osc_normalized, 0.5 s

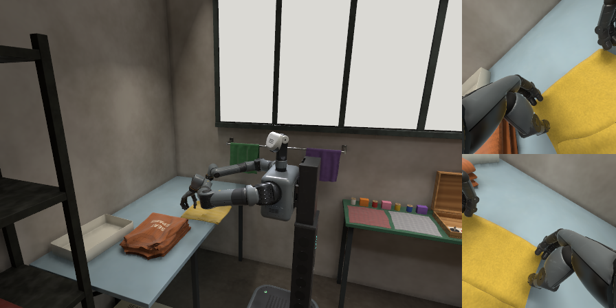R 680 -207 871, -20 17 -96, 98 5 -19, 42, tips 17 18 124, 26 76 124, 6 76 124, -15 76 121. L 666 -2 875, -17 1 -98, -98 -6 17, 42, tips 16 -18 123, 26 -75 124, 6 -76 124, -15 -76 121. Base. Camera -241 1374 1680, 39 -89 -26, -92 -40 -1

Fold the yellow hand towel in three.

[0.217, 0.014, -0.123, -0.202, -0.234, 0.034, 0.13, 0.000, 0.000, 0.000, 0.000, 0.000, 0.000, 0.000, 0.000, 0.000, 0.000, 0.000, 0.000, 0.213, 0.043, -0.120, -0.001, -0.217, -0.001, 0.13, 0.000, 0.000, 0.000, 0.000, 0.000, 0.000, 0.000, 0.000, 0.000, 0.000, 0.000, 0.000, 0.000, 0.000, 0.000]
